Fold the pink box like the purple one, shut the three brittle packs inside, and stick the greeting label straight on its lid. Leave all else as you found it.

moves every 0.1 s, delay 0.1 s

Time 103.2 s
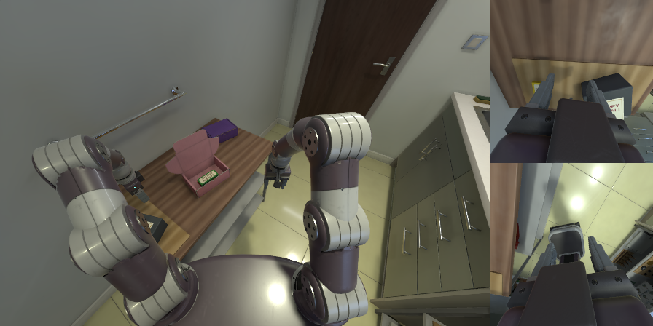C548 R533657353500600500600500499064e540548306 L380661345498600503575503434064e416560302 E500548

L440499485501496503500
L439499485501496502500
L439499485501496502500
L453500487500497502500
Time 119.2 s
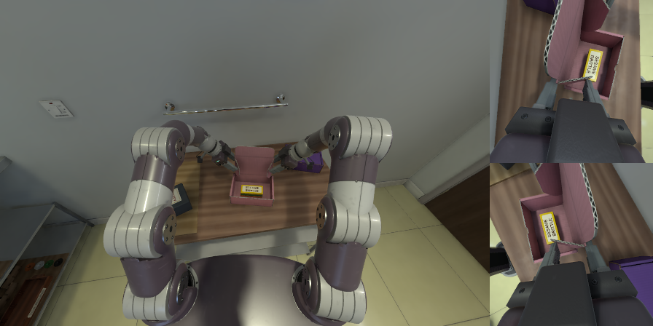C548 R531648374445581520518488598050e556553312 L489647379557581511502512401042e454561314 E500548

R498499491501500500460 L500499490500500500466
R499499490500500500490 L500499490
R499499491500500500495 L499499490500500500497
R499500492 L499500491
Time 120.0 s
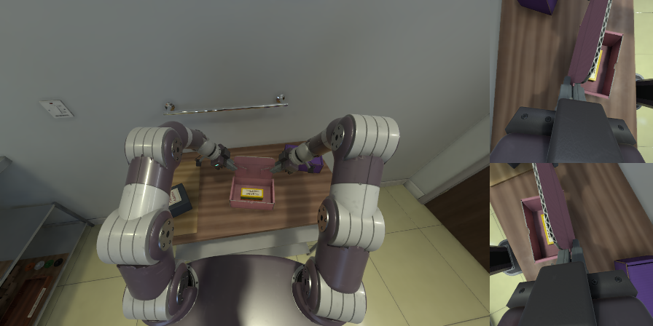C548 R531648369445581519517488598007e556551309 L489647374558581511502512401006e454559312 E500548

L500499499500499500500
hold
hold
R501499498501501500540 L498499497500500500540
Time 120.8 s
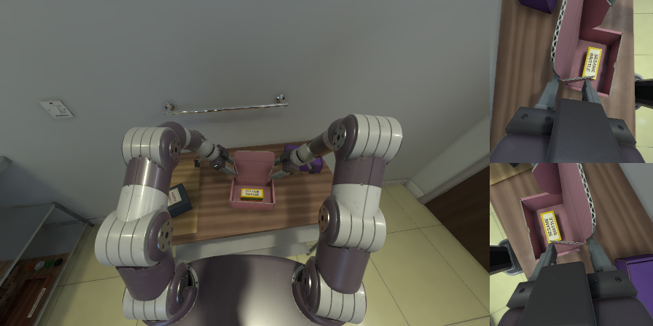C548 R534648367445581520518488598094e557551308 L486647373557581511502513401055e453558311 E500548

R529495494501500499500 L471498496
R526487506504502494500 L474504493498501501500
R518478519507503489500 L483512490496503503500
R511470530509504485500 L491518487495504504500
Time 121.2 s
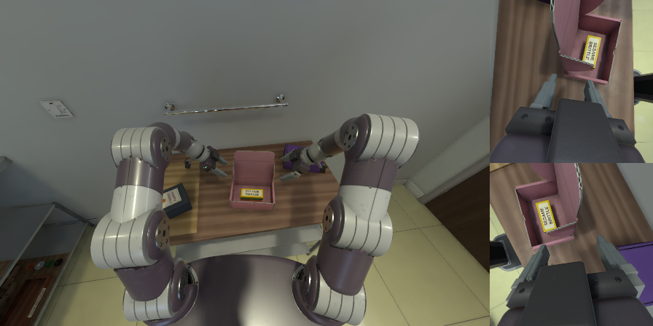C548 R544641372455585528519479596094e559548305 L476650370556583507499509400055e448559311 E500548

R508466536510505483500 L495521486494504505500
R506464537511506482500 L497521486494504505500
R501465535512506481500 L499519487495504504500
R486468527512504482500 L502515491497503503500
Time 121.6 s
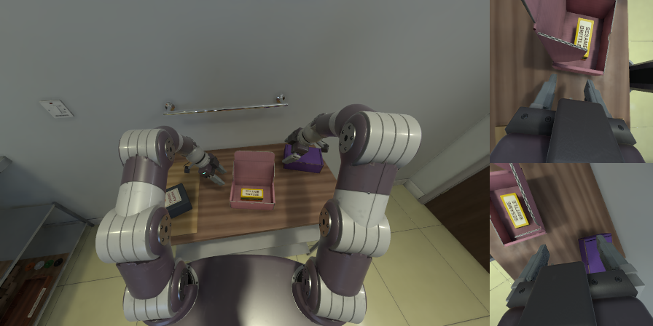C548 R546628387478588542518461590094e552544301 L475658365551586498493501400055e449563314 E500548

R471470520511503482500 L504510495
R463471516511502482500 L505508497
R465472515511502484500 L504508499
R479482509507501491500 L503504500
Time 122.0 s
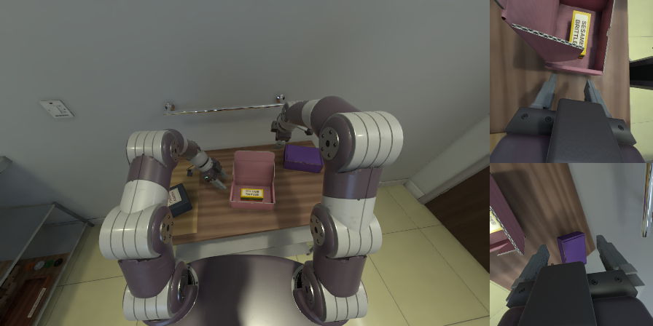C548 R532616395502582557508443582094e541543298 L477663364550587496492500400055e451565316 E500548

hold
hold
L501499499
R500499499
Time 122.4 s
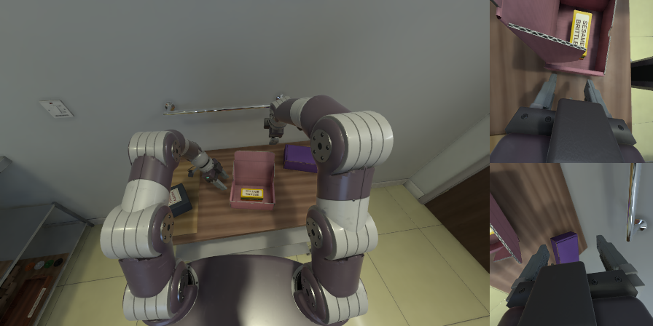C548 R530615396504581558507441581094e540543298 L478663364550587496492500400055e450565316 E500548

hold
R497501498 L501501498
R480507494500499499500 L507506495500499500500
R462512490499498500500 L513513492500498500500
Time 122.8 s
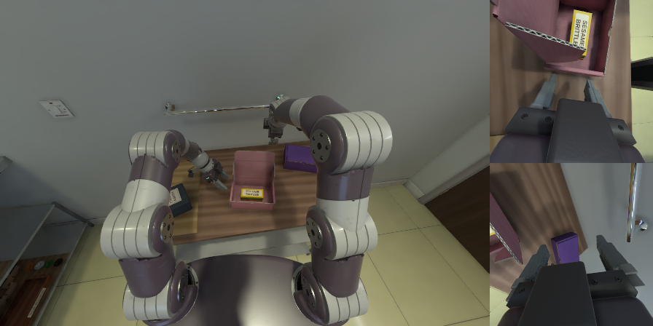C548 R527616395504581558506442581094e538543298 L479665363550587497493500400055e451565316 E500548

R459510488 L511520493500498500500
R464505486498499500500 L506523496
R467503477497499500500 L504516498
R470503467496500501500 L501508499
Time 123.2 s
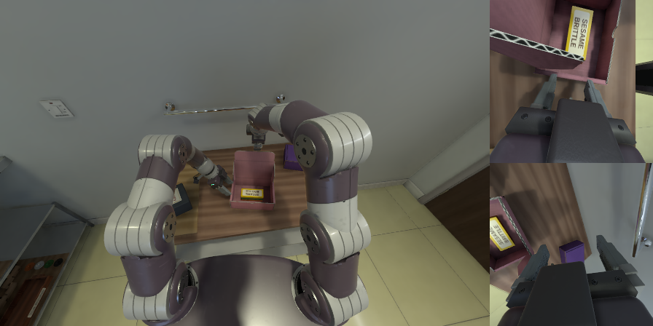C548 R510619389503583556504444583094e532543297 L482672362551586497494500400055e453569318 E500548

R481508460494500501500
R492515456492500501500
R497521456491500501500
R498526457490500501500
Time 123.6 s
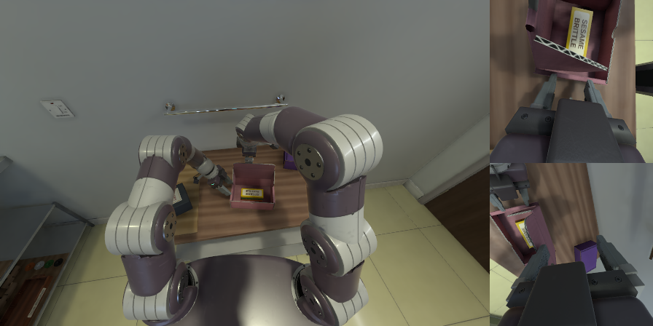C548 R505625371502588548505452588094e531540290 L482672362551586497494500400055e453570319 E500548

R499532461491500501500
R499536465492500500500
R499539469491500500500
R499541473491499500500
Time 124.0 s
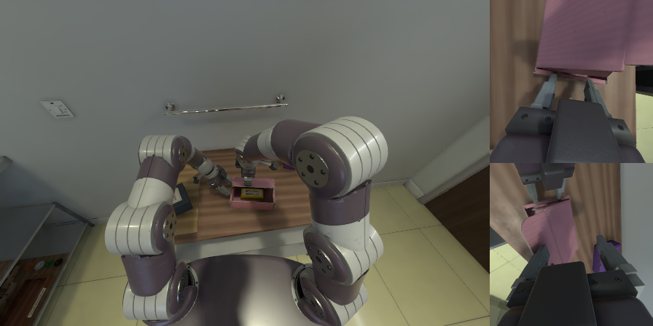C548 R504640355502593537505463593094e530540289 L482672362551586497494500400055e453570319 E500548

R499543479490499501500
R499544482488500501500
R500540484485500501500
R500534485483500501500
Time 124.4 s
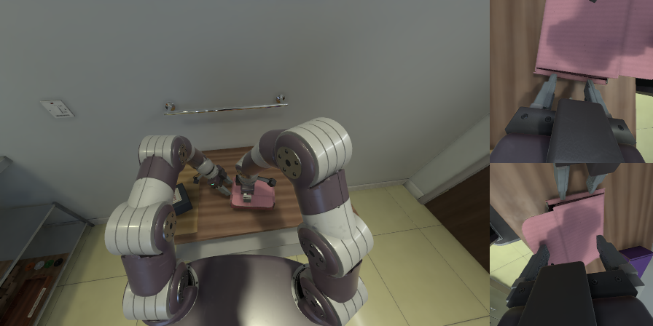C548 R503659346501598519506481598094e525547298 L482672362551586497494500400055e453570319 E500548

R499530483486500501500
R499526481491500501500
R500520484500500500500
R500513489507500499500
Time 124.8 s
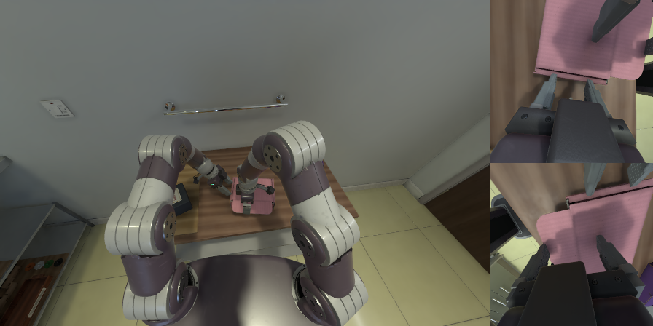C548 R503671338501600509506491599094e521553304 L482672362551586497494500400055e453570319 E500548

R499507493506499500500
hold
hold
hold
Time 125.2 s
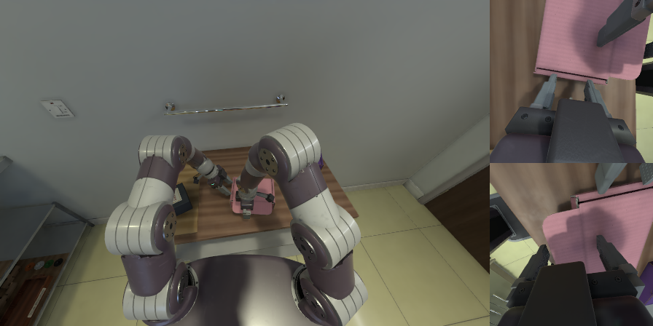C548 R503672337501599512505488599094e520553303 L482672362551586497494500400055e453570319 E500548

hold
hold
R501501502
hold
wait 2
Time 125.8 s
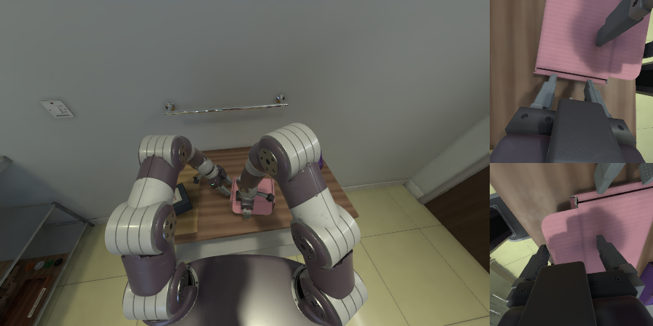C548 R503672337501599512505488599094e520553304 L482672362551586497494500400055e453570319 E500548

R501501506503501500500
R502503511506501500500
R502503512507500499500
R501502512507500499500e497504500
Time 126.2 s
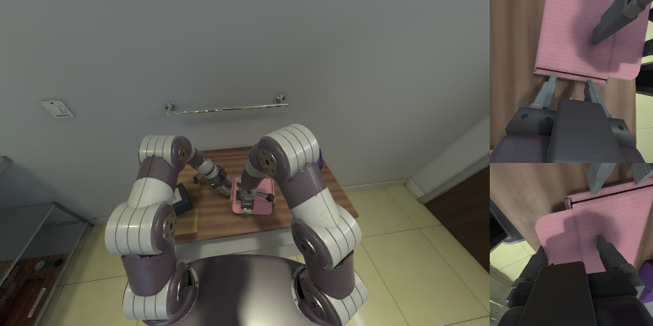C548 R504673341502598520505480598094e520554304 L482672363551586497495500400055e453570320 E500548

R500498512510500500500e498502496
R499495513512500500500
R499490514513500500500
R499485516513501500500
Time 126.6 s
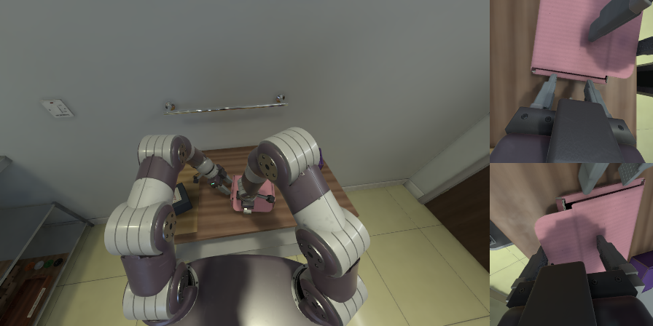C548 R504671344502594533504467594094e520554300 L482671363551586499495502400056e453569319 E500548

R499483519507501500500
R499484522500501500500
R500490525494501500500
R500496526490502501500
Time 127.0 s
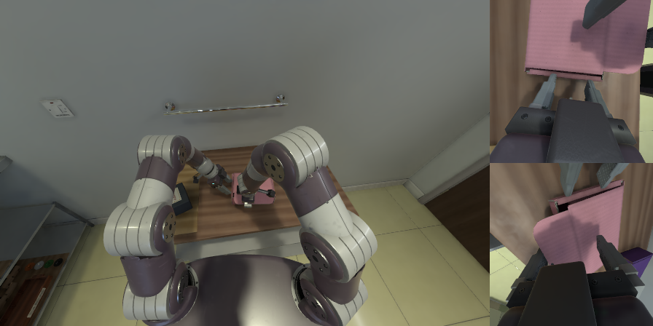C548 R505666351503595530503470595094e522551302 L482671364550586501497504400057e453569319 E500548

R498501525489502502500
R497503522489502503500
R496504516489502503500
R496505508489502502500 L504507491
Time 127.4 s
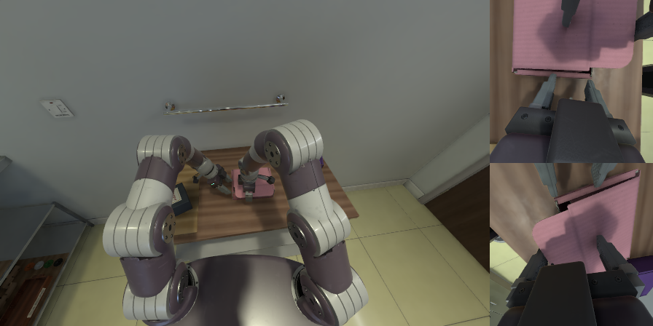C548 R505667355502599512504488599094e523555310 L482671364550587502497504400057e452569318 E500548

R496506505491502502500
R496506503493502502500
R496504497497502502500
R496501489
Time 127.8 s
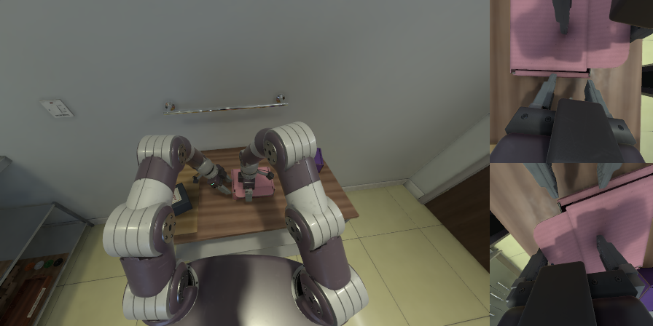C548 R504669354501600501504499600094e523558313 L482671363550586501496504400056e453569318 E500548

R497497480501502501500
R497494474501501501500
R499495470502501500500
R499497469
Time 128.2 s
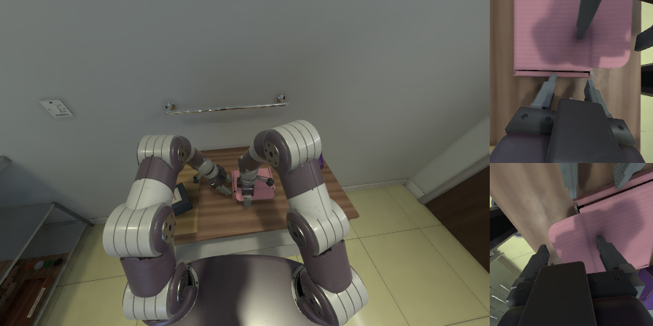C548 R504668344500600503505497600094e523553307 L482671363551586501496503400056e453569318 E500548

R499503474
R500511481
R500515489
R500515495
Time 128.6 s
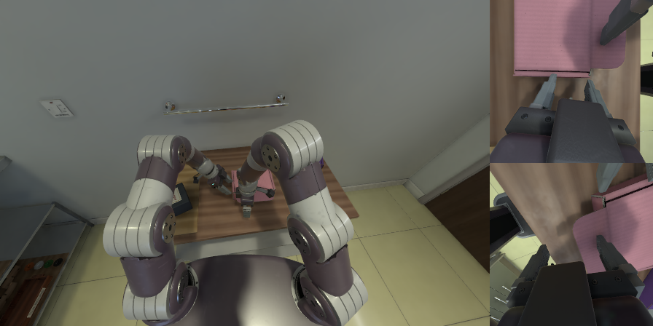C548 R503671336501600504506496600094e521553305 L482671363551586501495503400056e453569318 E500548

R501510498
hold
R501505498498499500500
hold
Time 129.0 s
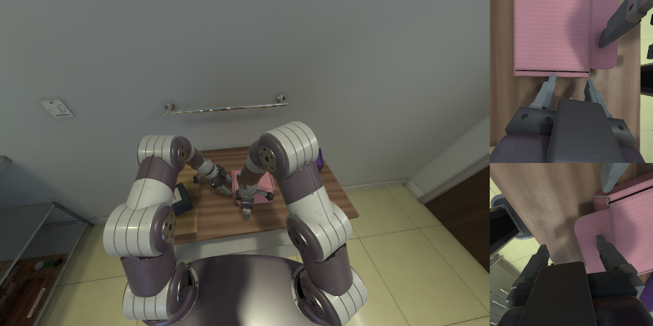C548 R503673336500600506506494600094e520553305 L482671363551586501495503400056e453569318 E500548

hold
R501499498 L501497495
R501495498 L499488498496500501500
R501495499 L502487514498493501500
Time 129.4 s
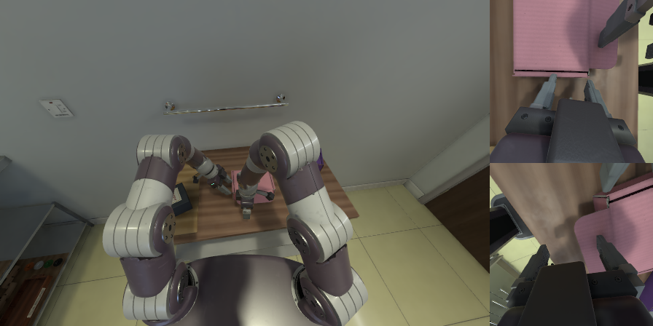C548 R503671336500600505505495600094e520552304 L482669362550586499496501400055e453567317 E500548

L505494527499487500500
L505508521499490500500
R502499499499499500500 L503518509500495500500
R511496495498492500500 L501514501
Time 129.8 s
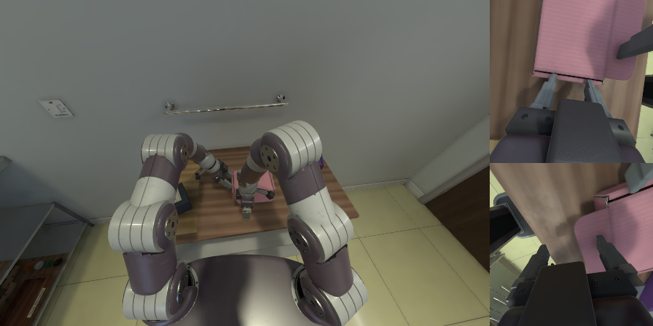C548 R503671336500600504505496600094e521552304 L484670371551586505509500400054e454571320 E500548

R520495491496486500500
R517501488497490500500
R508507486499496500500
R502513492
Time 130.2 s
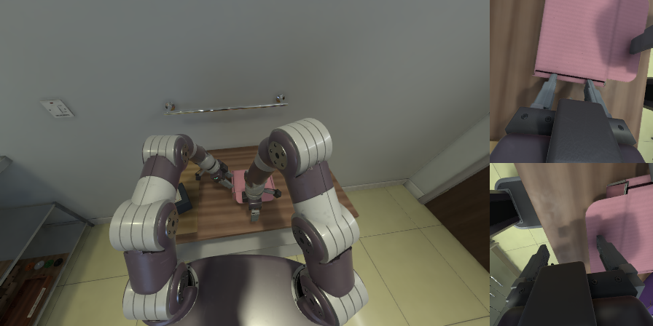C548 R509671331499600501490499600094e524551304 L483670372551586505510500400055e453571321 E500548

R500517501
R500516509
R499513514
R499504518
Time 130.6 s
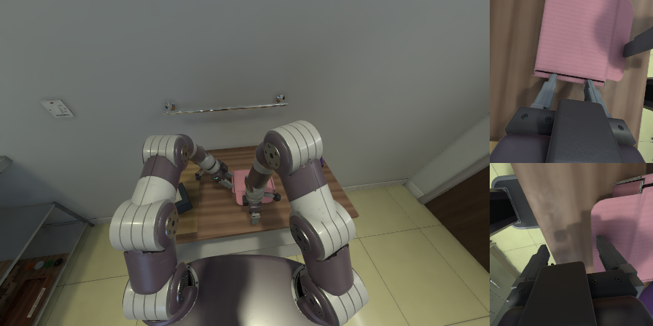C548 R509677334500600500490500600093e522555310 L483670372551586505510500400055e453571322 E500548

R499495520
R498494515
L501511498
R499499505501500500500
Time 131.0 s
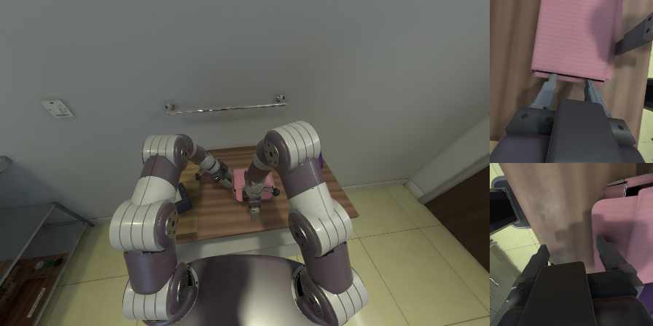C548 R509676338500600499490501600093e523556311 L483670372551586506510500401055e453571321 E500548

hold
R499499505
R499495505
R498490506501499500500
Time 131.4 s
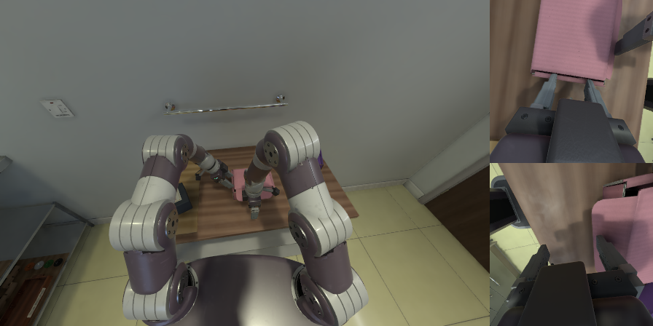C548 R509675338500600499490501600093e523556310 L483670372551586506510500401055e453571321 E500548

R498489508
R498490509501499501500
R498491509
R498490509
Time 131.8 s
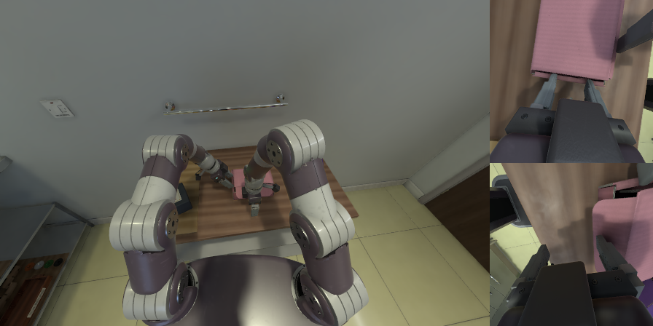C548 R509671340500600499489501599093e524554309 L483670372551586506510500401055e453571322 E500548

R499483501
R500476494
R499473501502500501500
R498475514503500501500
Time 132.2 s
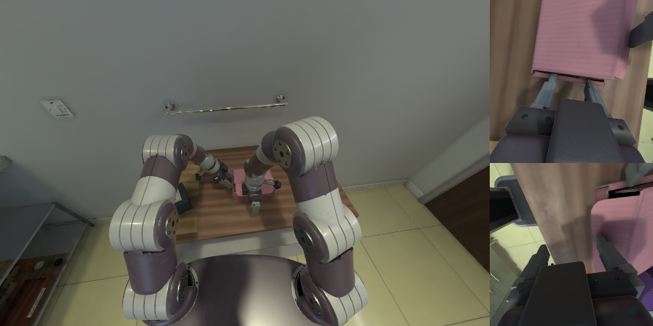C548 R509662339500600500489500599093e527548303 L483670372551586506510500401055e453571322 E500548

R496485528505500500500
R496499535507500501500
R497513528511500501500
R499521516515500501500
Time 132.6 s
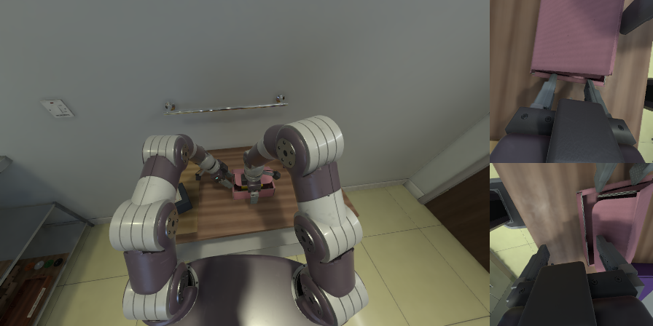C548 R508661350499599511489489599093e527549304 L483670372551586506510500401055e453571321 E500548

R500520507514500501500
R501515504511500501500
R500513503509500501500
R499510501506500502500
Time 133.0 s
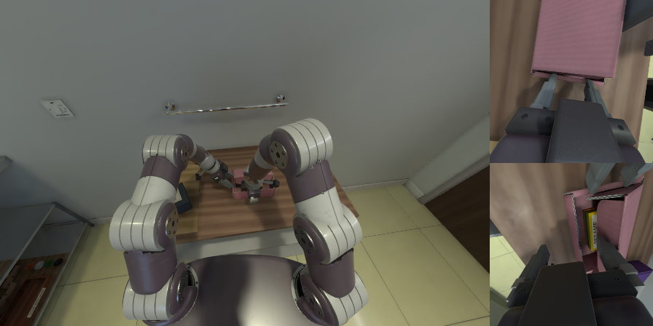C548 R507669351497596529489471595093e524552305 L483670372551586506510500401055e453571322 E500548

hold
hold
hold
R501495494496500499500
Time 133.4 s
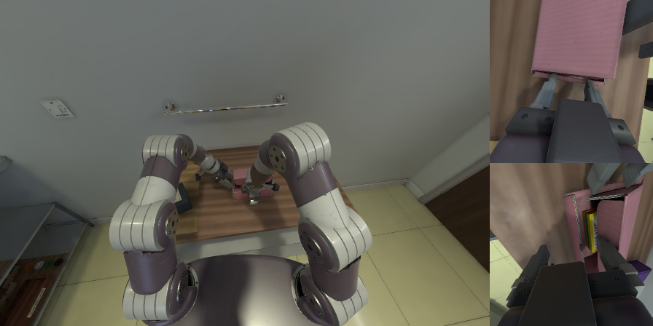C548 R507669351496595530490470595094e524553305 L483670372551586506510500401055e453571321 E500548

R502490485491500498500
R503488478489500498500
R503484472487500499500
R503479467485499499500
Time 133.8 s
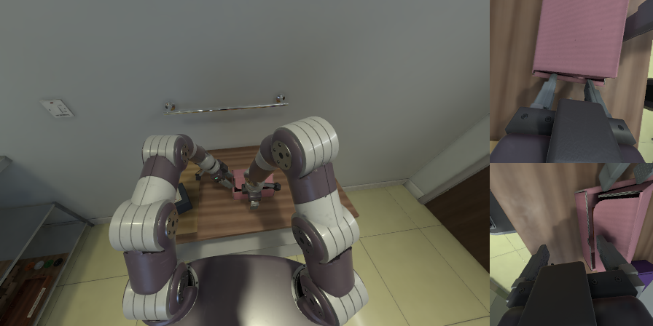C548 R509663342499599516489483598094e526547301 L483670372551586506510500401055e453571321 E500548

R503475465485499499500
R503470471488500499500
R502464484493500500500
R500459498
